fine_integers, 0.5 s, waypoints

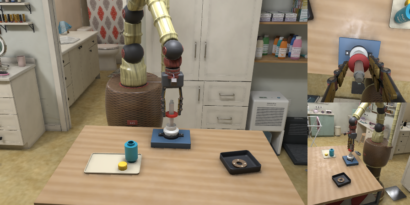R 504 215 1020, -1 0 -100, 8 -100 0, 56. Base. Camera 1662 164 1545, -92 -2 -39, -2 100 -1
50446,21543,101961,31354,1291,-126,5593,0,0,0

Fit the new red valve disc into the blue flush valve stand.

50379,21450,96902,31367,1217,-91,5000,-3,-6,0
